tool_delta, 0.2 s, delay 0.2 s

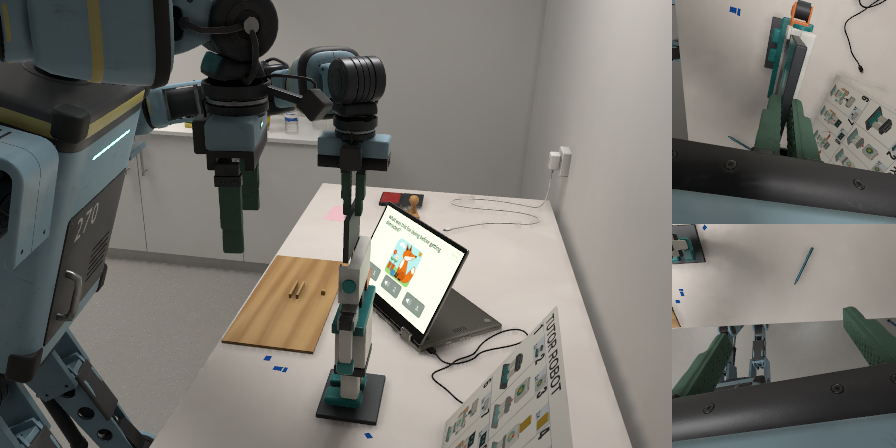R -99 266 646, 0 100 0, -2 0 -100, 110. L 34 377 974, 0 100 0, 98 0 -19, 8. Base. Camera 757, 1 39 92, 100 -1 0

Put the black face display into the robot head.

R500500500 L499500509500500500492 B500500500
